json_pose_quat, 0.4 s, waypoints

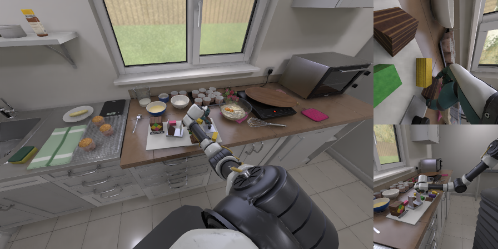R 474 -603 942, -34 -54 -77, 85 -53 0, 38, tips 15 10 125, 15 82 126, 6 43 72, -10 40 63, -21 39 57. Base. Head -40 43. Camera 58 -59 1527, 55 -47 -69, -64 -77 0
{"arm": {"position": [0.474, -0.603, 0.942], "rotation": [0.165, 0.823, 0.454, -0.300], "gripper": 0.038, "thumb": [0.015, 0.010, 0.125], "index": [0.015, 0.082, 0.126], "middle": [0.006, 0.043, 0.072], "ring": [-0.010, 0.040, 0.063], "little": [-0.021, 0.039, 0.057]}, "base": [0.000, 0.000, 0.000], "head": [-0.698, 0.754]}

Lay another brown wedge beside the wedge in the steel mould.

{"arm": {"position": [0.474, -0.603, 0.954], "rotation": [0.142, 0.840, 0.454, -0.261], "gripper": 0.023, "thumb": [0.015, 0.013, 0.125], "index": [0.015, 0.079, 0.126], "middle": [0.006, 0.043, 0.069], "ring": [-0.011, 0.041, 0.061], "little": [-0.021, 0.040, 0.055]}}
